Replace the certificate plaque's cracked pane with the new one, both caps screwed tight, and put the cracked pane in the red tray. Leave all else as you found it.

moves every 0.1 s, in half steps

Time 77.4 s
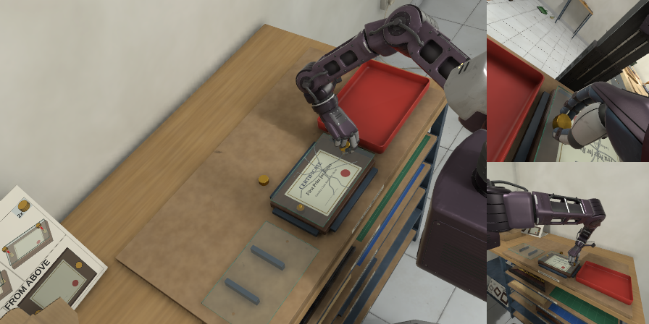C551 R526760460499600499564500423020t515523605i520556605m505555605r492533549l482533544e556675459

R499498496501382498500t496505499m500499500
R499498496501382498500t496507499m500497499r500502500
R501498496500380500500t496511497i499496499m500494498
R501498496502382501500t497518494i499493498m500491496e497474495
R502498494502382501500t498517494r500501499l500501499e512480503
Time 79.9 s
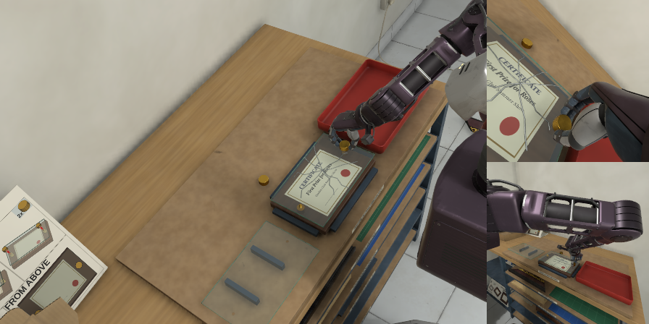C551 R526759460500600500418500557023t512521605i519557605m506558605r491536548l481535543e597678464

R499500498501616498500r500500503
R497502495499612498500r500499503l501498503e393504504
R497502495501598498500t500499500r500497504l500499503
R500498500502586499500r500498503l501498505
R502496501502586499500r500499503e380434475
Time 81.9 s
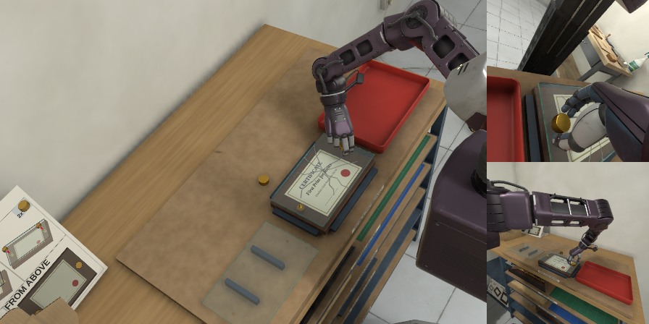C551 R526760460500600500505500400033t512516605i520562606m506562605r492534555l482533550e570677463

R501498496499618502500
R499498496500616500500
R499498496499614502500
R501498496501604502500
R501498496501592502500
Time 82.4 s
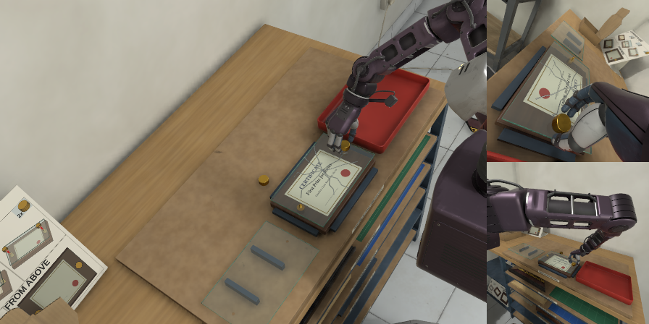C551 R526760461501600500418501443033t512516605i520562606m506562605r492534555l482533550e591672464

R500496494499560502500e564528494
R498496493499526502500
hold
hold
hold
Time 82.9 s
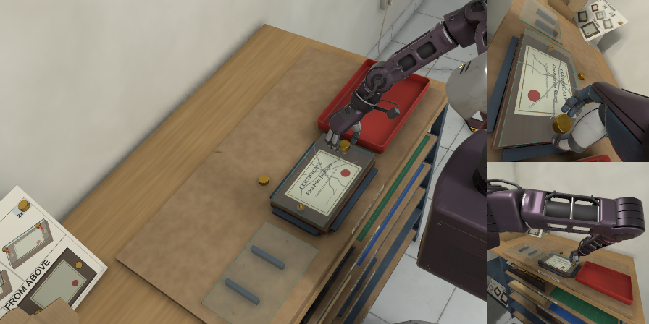C551 R526759460500600500406500467033t512516605i520562606m506562605r492534555l482533550e599675463

Rt500506500i500494500m500495500
hold
R500500500500498500500i500494500m500495500e508512500
R498500499500496500500t501505499i500497499m500498499e508514500
R499500498500490500500t502516495i499493497m499493497r500500498l500500499
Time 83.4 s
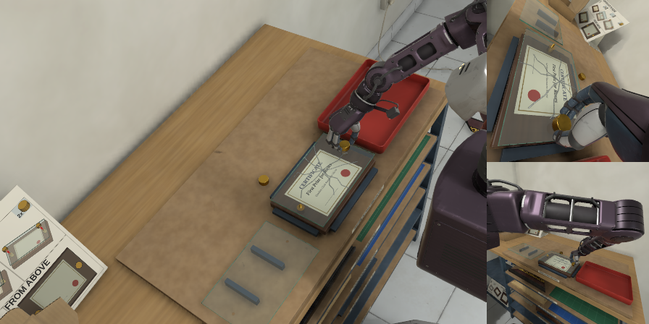C551 R526760460500600500406500465023t512521605i520556606m506557605r492534555l482533550e600677463

R499500498500478500500t502523492i499489496m499490496l501500498
R499500498500442500500t502525491i499489497m499490496r500500497e485530500
R499498498500406500500t503531487i498485495m500487495l501500498
R497498497500386500500t503531486m500487494r500500498l500500498
R497498497500382500500t502528488i498484495m500486495r500500498l500500498
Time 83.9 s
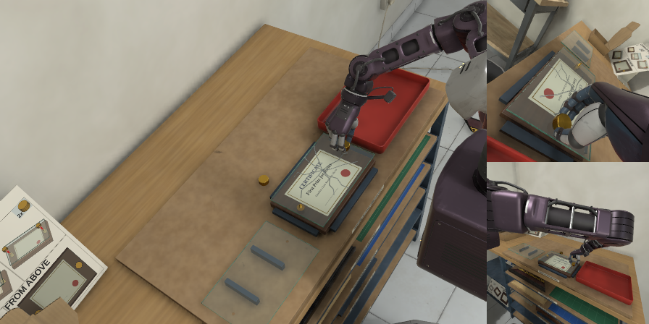C551 R526760460500600500441500419018t514524604i520555605m505555604r492534552l483533547e592683464

R497498495500382500500t501523491i498488496m500489496r500500498l500500498e402508500
R497498495500382500500t500517494i498490497m500492497r500500498
R497500495501384498500t499513496i498494498m500495498r500500498l500501498e393482487
R497500495502386499500t498508498i499496499m500497499r500500498e383452480
R499498498502386499500t498507499i500497500m500499500r500501498
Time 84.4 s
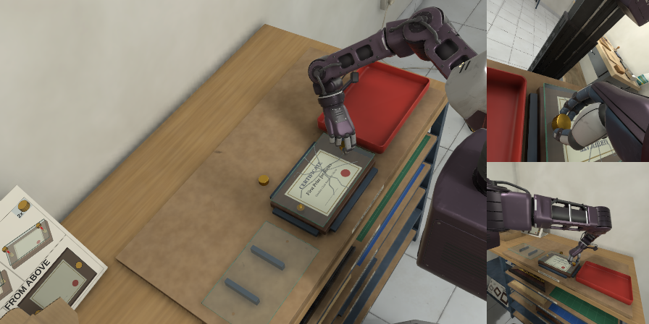C551 R526760460499600499538500408020t514522604i520555605m505554604r492534549l482533544e566680462

R499498498502384499500t497506499i500498500m500500501l500501499
R501498498502382499500t497507498i500496499m500499499l500501500e418454466
R501498498502382499500t497506498i499497499m500499499r500501500
R501498498502382499500t497504499i499497499m500499499r500501501l500500501
R501498498502380499500t498505499i499496499m500498500r500500502l500499502
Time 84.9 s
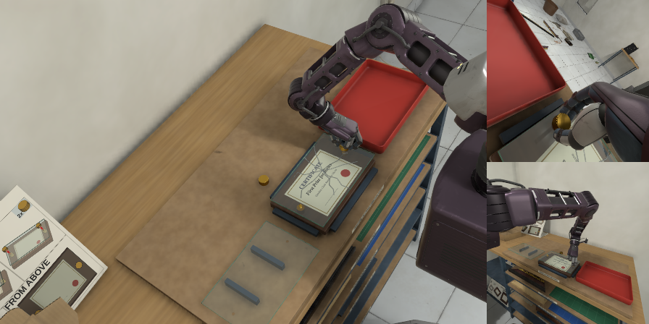C551 R526759460500600499599500485021t513522604i520556605m506556605r492535549l482535544e548670455

R501498498502380501500t498510498i499494499m500495499e495474494
R501498498500380500500t500517495i499490497m500492497r499500500l501500500e512482503
R501498498500382500500t500518495r500501498l500501499e526488512
R501498498502382501500t500514496i499492498m499494498l500501498e539492518
R499498498501382502500t500511497i499495499m499495499e553500524
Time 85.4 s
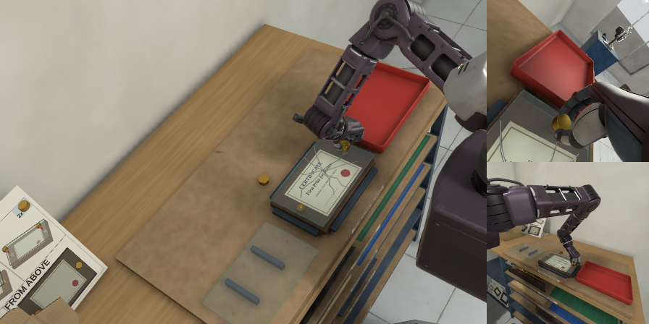C551 R526759460501600499562500578019t512523604i520554605m506555605r492535549l482535544e551665456

R499498498499382502500t500509498i499496499m500496499r500501498e574512530
R501498498499382502500t500507498i499496499m500497499e598516535
R501500496499384502500t501505499i499497499m500497499r499500500e616524532
R501500496499382502500t502504499i499498499m500498499r500499501l501500501e633530524
R501498496501388502500t502503499r500499503e638534513
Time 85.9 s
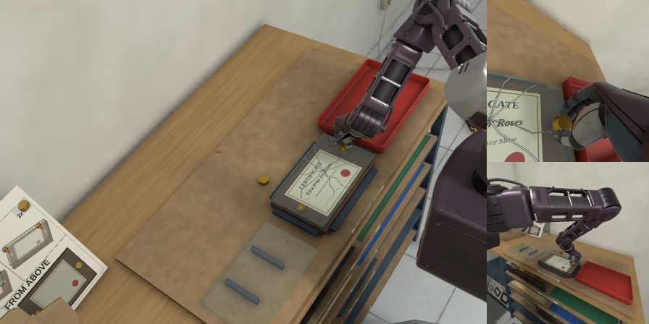C551 R525759460501600500473501596020t511522604i520555605m505556605r491536547l482535543e576669464

R501494496501426502500t502505499l501499502e605532504
R501492498501470502500t501509498i500495499m500496499
R499492498t501514497i499493499m500494498r499500500l500499500e525508499
R499492498500500500500t501517495i499491498m500492497r500500498l500501499e519508499
R501494498t501515496m500493497e513504500
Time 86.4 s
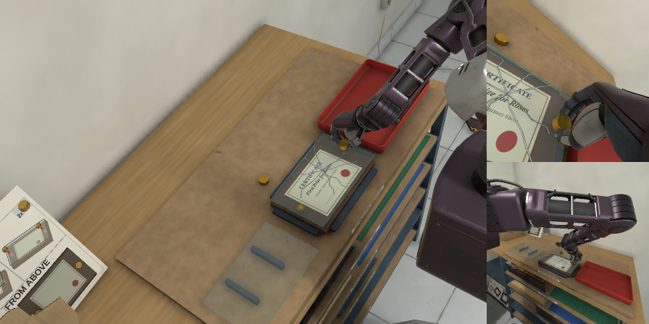C551 R526758460500600501435500576019t512523604i520555606m505555605r491535549l482534545e591674464

Rt501509498i499494498m500495498l500501498
Rt501506499i499496499m500496499r500501499
Rt501505499i499497499m500497499
Rt501505499m500498499r500500501l500500501
Rr500499502l500499502
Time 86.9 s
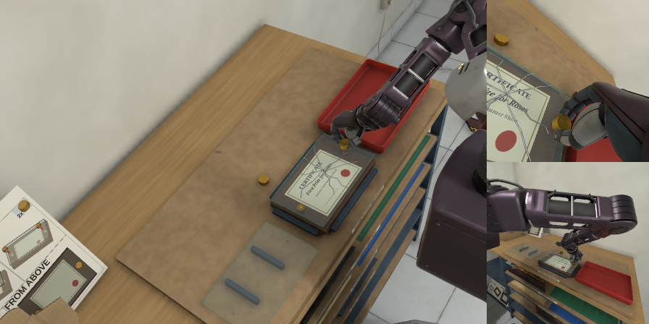C551 R526757460500600501435500576021t512522605i520555605m505555605r492536548l482535543e591674464

Rt501504499i500498499
R500498500t501505499r500499502l501499502
Ri499497500
Rt501508498i499496499m500497499
R501500498t501511498i499494499m500496499r500501499l500501499
